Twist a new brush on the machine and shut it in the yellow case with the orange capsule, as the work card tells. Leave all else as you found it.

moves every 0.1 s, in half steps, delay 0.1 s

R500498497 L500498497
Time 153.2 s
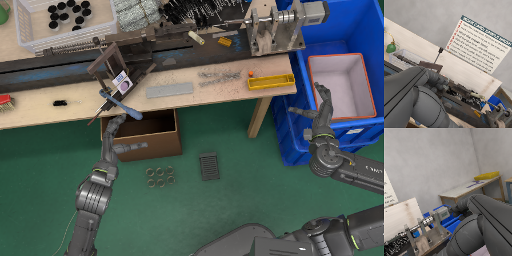C570 R569731354450544575574477563081t513490603i518589604m503590605r489590602l476588586e641725276 L450719326573534559562505421081t513510603i518411604m503411605r489410602l476412586e414762234

R500494497 L500494497
R500484497e498486501 L500486497e500486500
R502470499e498470501 L500470497e500472500
R502454499e498454501 L500454497e500456500
R500440497e497444500 L500438497e501444504
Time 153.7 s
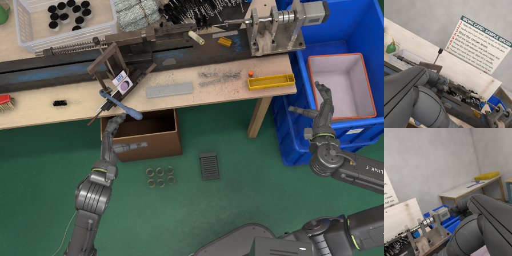C570 R569728354451544575574477563081t513490603i518589604m503590605r489590602l476588586e641721276 L450717326573534559562505421081t513510603i518411604m503411605r489410602l476412586e414758234

R500432497e497440500 L502432499e502440506
R500434497e497440500 L502434499e501440504
R502440499e498442501 L502440499e501442502
R502444499e498444501 L500444497e500444500
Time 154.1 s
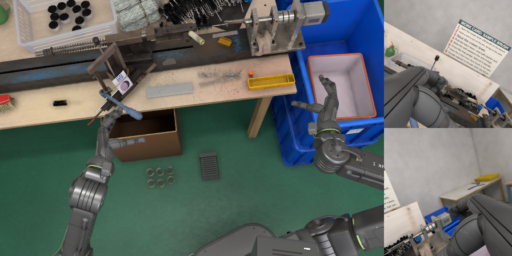C570 R569717354450544575574477563081t513490603i518589604m503590605r489590602l476588586e641712276 L451706326573534559562505421081t513510603i518411604m503411605r489410602l476412586e414749235

R500444497e498444501 L500444497e500446500
R500444497e498444501 L500444497e500446500
R500442497e498444501 L500442497e501444502
R500446497e500446503 L500444497e500446500
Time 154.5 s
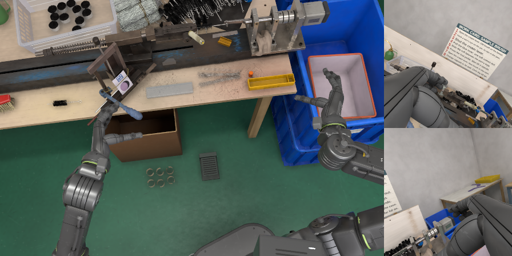C570 R569709354450544575574477563081t513490603i518589604m503590605r489590602l476588586e641703275 L450697326573534559562505421081t513510603i518411604m503411605r489410602l476412586e414740235

R500444497e498444501 L500444497e501446502
R500446497e500446503 L502446499e500446500
R502448499e501446502 L502448499e500448500
R502456499e501448504 L500454497e498452497
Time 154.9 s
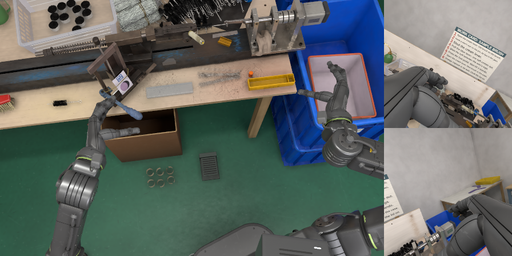C570 R569700354451544575574477563081t513490603i518589604m503590605r489590602l476588586e641694276 L450689326573534559562505421081t513510603i518411604m503411605r489410602l476412586e414731235

R502468499e502458503 L500468497e496464495
R500482497
hold
hold
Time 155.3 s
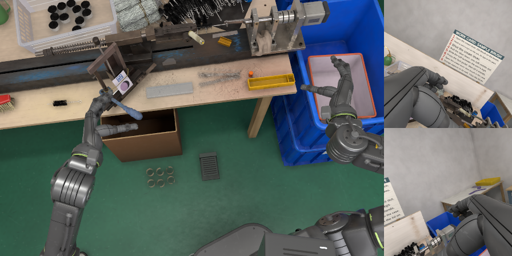C570 R569695354450544575574477563081t513490603i518589604m503590605r489590602l476588586e641689276 L450684326573534560562505422081t513510603i518411604m503411605r489410602l476412586e413727234

hold
hold
R506498501502500499500
R515498507503498498500e508510497
R526498516505498496500e513518493
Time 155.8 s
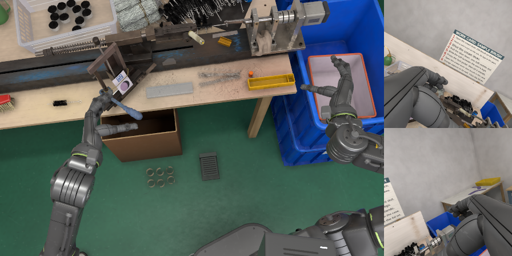C570 R569695354451544575574476563081t513490603i518589604m503590605r489590602l476588586e642690276 L450684326573534559562505421081t513510603i518411604m503411605r489410602l476412586e413726234

R537500525508498494500e520526490
R548504532510496490500e523534488
R557512538512494486500e529544486
R562520542513492481500e532554487
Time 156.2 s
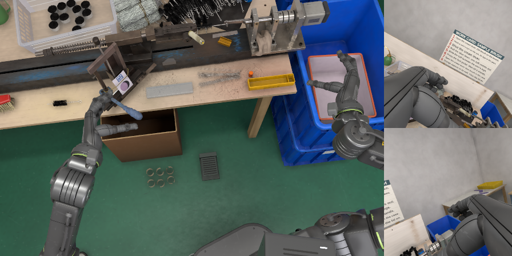C570 R575695358451542576572471563081t513490603i518589604m503590605r489590602l476588586e646695274 L450684326573534559562505421081t513510603i518411604m503411605r489410602l476412586e414727234

R564530545514490478500e535564490
R561544547515486472500e535572494
R551558547515482467500e533578498
R537572545516478464500e529582506
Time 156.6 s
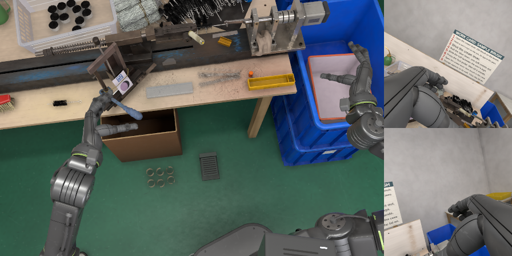C570 R585700366451543576563457565081t513490603i518589604m503590605r489590602l476588586e651706272 L451684326573534559562505421081t513510603i518411604m503411605r489410602l476412586e414727234

R520586542515476460500e525586514
R501598536515472455500e520586520
R481606528515466450500e513584525
R461612521516462447500e508578529
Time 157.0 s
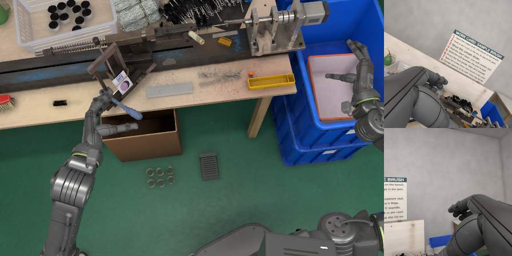C570 R588714373451547573542439568081t513490603i518589604m503590605r489590602l476588586e655720274 L451684326573534559562505421081t513510603i518411604m503411605r489410602l476412586e413727234

R444612511516458447500e503572532
R432612502517458448500e498564536
R427606494517456448500e495554538
R426600486518458450500e491546536 Le500500500
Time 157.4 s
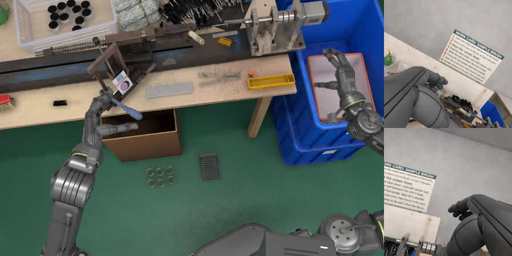C570 R580733375450555567506426566081t513490603i518589604m503590605r489590602l476588586e655731280 L451684326573534559562505421081t513510603i518411604m503411605r489410602l476412586e414727234

R430590481517460456500e492536533 Le499498498
R438580478516462461500e490528527
R446566477513468466500e490520524
R459552480510474473500
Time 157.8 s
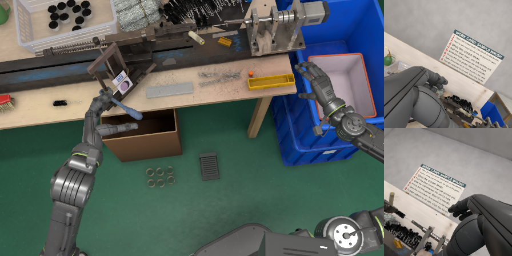C570 R569747373451561562473422556081t513490603i518589604m503590605r489590602l476588586e653736285 L451684326573534559562505422081t513510603i518411604m503411605r489410602l476412586e413726234

R471534484507482483500
R483520490505488489500
hold
hold
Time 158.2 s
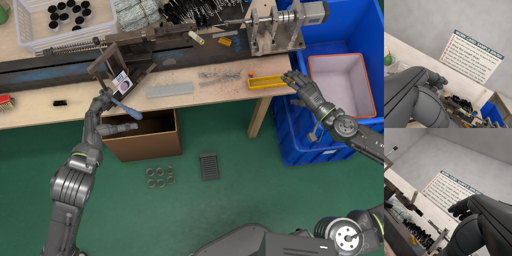C570 R564753371451564559459423550081t513490603i518589604m503590605r489590602l476588586e653737286 L451684326573534559562505422081t513510603i518411604m503411605r489410602l476412586e413726234

hold
R500498497
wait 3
R500498497
R501496494
hold
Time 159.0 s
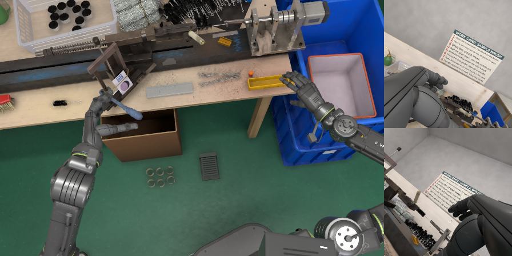C570 R564754370451564559459423549081t513490603i518589604m503590605r489590602l476588586e653737286 L451684326573534559562505421081t513510603i518411604m503411605r489410602l476412586e413726234

hold
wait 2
L503500500501500502500
L515512514502500513500
L539532541503502535500
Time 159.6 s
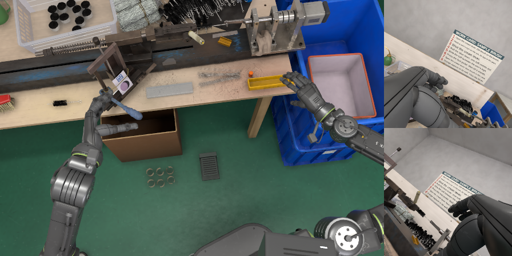C570 R564753370451564559459423549081t513490603i518589604m503590605r489590602l476588586e653737286 L451684327573534560562505422081t513510603i518411604m503411605r489410602l476412586e414726234

L573558574504506564500e522482555
L610584601509512595500e537474582
L644606615514518626500e552460596
L674626616522528654500e569456610
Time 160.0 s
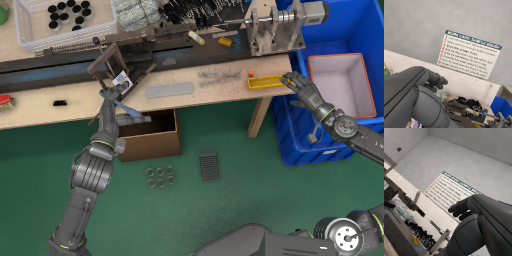C570 R564753370451564559459423549081t513490603i518589604m503590605r489590602l476588586e653737286 L462694339559556558553528420081t513510603i518411604m503410605r489410602l476412586e418723246

L695640604531538677500e586452616
L706646584540548693500e601446612
L701646557546556698500e610442601
L688642532551560695500e612444587
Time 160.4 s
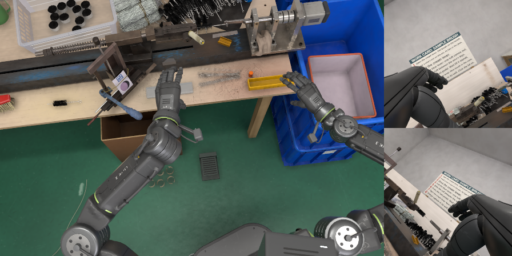C570 R564753370451564559459423549081t513490603i518589604m503590605r489590602l476588586e653737286 L490717356502577564487563424081t513510603i518411604m503410605r489410602l476412586e433715264

L665632510551562680500e610450571
L636618494546560659500e598458555
L604598484538552628500e582466539
L569572483528538593500e560476526
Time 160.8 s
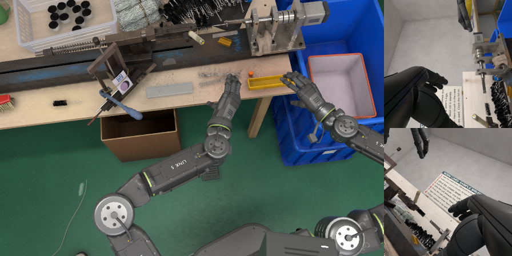C570 R564753370451564559459423549081t513490603i518589604m503590605r489590602l476588586e653737286 L515737360467538586415529455081t513510603i518411604m503410605r489410602l476412586e449707274

L539544486517524554500e538484515
R499498498 L516520491507512527500e517494507
Le507498503
hold
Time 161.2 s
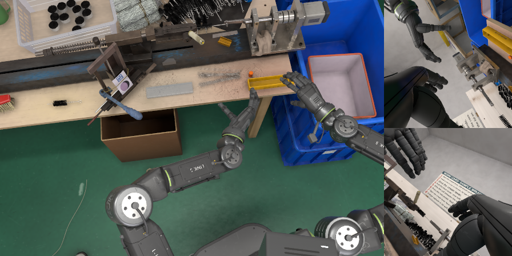C570 R564753370451564559459423549081t513490603i518589604m503590605r489590602l476588586e653737286 L522743358470518594405503469081t513510603i518411604m503410605r489410602l476412586e454705275

hold
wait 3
L499498496
L498498494
hold
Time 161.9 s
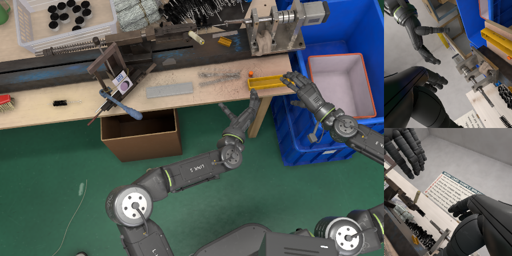C570 R564753370451564559459423549081t513490603i518589604m503590605r489590602l476588586e653737286 L522743358470518594405502469081t513510603i518411604m503410605r489410602l476412586e453705275

hold
hold
hold
B503505497
B508512491
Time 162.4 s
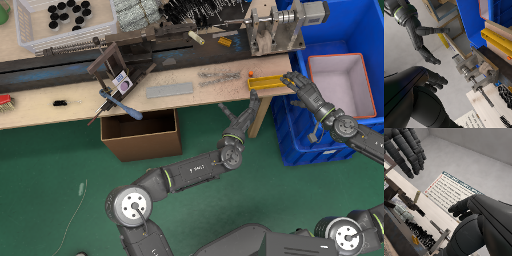C570 R564754370451564559459423549081t513490603i518589604m503590605r489590602l476588586e652737286 L522743358470518594405502469081t513510603i518411604m503410605r489410602l476412586e453705275

B514522484
B520530478
B526539472
B531545468
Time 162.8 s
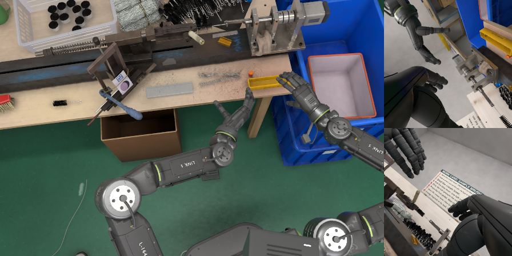C570 R559753370455564562462423552081t513490603i518589604m503590605r489590602l476588586e642737281 L516743361476518595403502475081t513510603i518411604m503410605r489410602l476412586e442705282

B534550464
L499498498 B537554460
B539557458
B541558457
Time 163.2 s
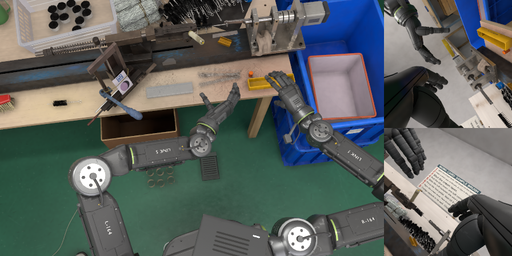C570 R549753372462564566468423556081t513490603i518589604m503590605r489590602l476588586e623737274 L506743367486519597401502485081t513510603i518411604m503410605r489410602l476412586e424705296

B541560454
B538560456
B535555463
R492486486 B532549467
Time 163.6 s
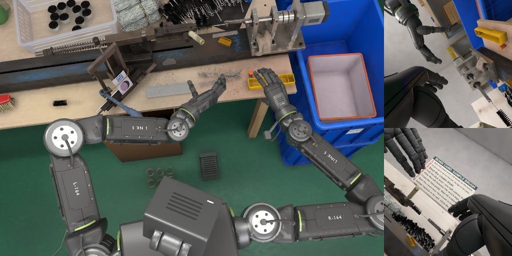C570 R538753373471564571474423559081t513490603i518589604m503590605r489590602l476588586e600736265 L495742373499518598400503498081t513510603i518411604m503410605r489410602l476412586e402704313

R505500506 B529541470
R506500505500500503500 B525533475
B521525482
R496490491 B514517488
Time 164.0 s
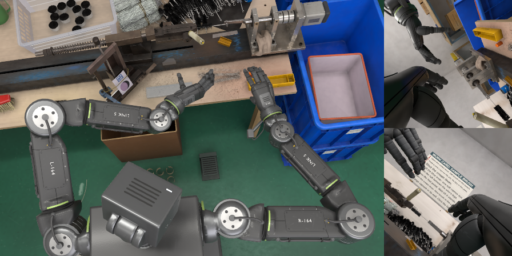C570 R533754377476564573479423561081t513490603i518589604m503590605r489590602l476588586e585737263 L490743380506518598400502506081t513510603i518411604m503410605r489410602l476412586e392704327

B506509493
hold
hold
R499494496
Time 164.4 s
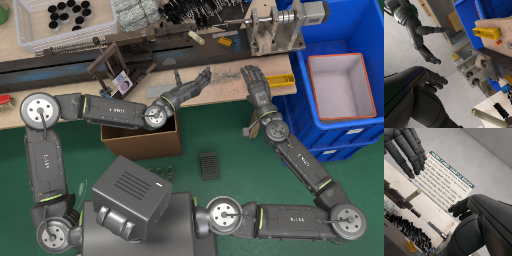C570 R532753377476564573480423561081t513490603i518589604m503590605r489590602l476588586e583737263 L489743381507518598400502507081t513510603i518411604m503410605r489410602l476412586e391704329

hold
hold
hold
R496492495
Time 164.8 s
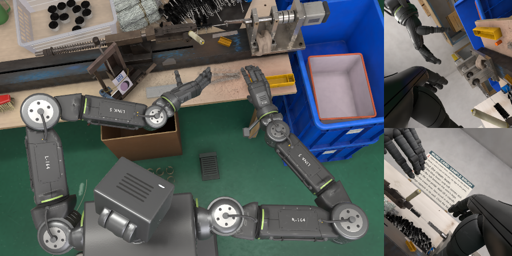C570 R532753377476564573480423561081t513490603i518589604m503590605r489590602l476588586e583736263 L489743381507518598400502507081t513510603i518411604m503410605r489410602l476412586e390704329

hold
hold
hold
R489496508t500504501i500496501m500496500r500496500l500497502 L496502501t500497501i500504501m500504500r500504500l500503502
R482500520t500509501i500491501m500491500r500491500l500493504 L497502507t500491501i500509501m500510500r500510500l500507504
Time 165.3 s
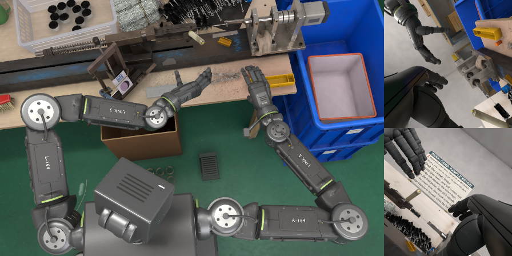C570 R532753377476564573480423561081t513490603i518589604m503590605r489590602l476588586e583736263 L489743381507518598400502507081t513510603i518411604m503411605r489410602l476412586e390704329

R471506538t500511501i500487501m500488500r500488500l500491504 L499504516t500488501i500513501m500512500r500512500l500509504
R461510552t500513500i500488500m500488500r500488500l501490504 L501508522t500488500i500512500m500512500r500512500l501510504
R456512561t500512500i500489500m500488500r500488500l501491503 L501508526t500489500i500511500m500512500r500512500l500509503
R453512565t500511500i500489500m500488500r500488500l500490501 L501510529t500489500i500511500m500512500r500512500l500510501
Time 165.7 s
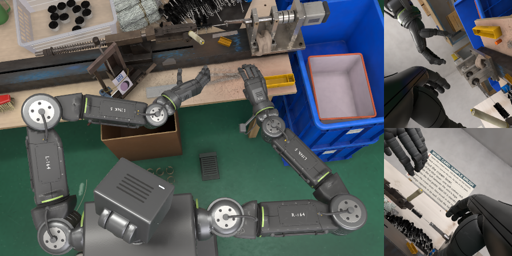C570 R528755383476564573480423561059t513503605i518574606m503576605r490576602l477577591e583736274 L489743384507518598400502507060t513497605i518426606m503424605r490424602l477423591e391705329

R452512567502502499500t500512500i500489500m500488500r500488500l500488500 L501508529t500487500i500511500m500512500r500512500l500513501
R452512567t500507500i500498500m500499500r500495500l500494500 L501508529t500489500i500511500m500511500r500511500l500511500
R451514565t501521496i500491498m500496499r500496500l500496500 L501508529t500491500i500506500m500505500r500505500l500504500
R454514563500502500500t500501500i500498500m500497500 L501508529t500497500i500504500m500504500r500504500l500503500
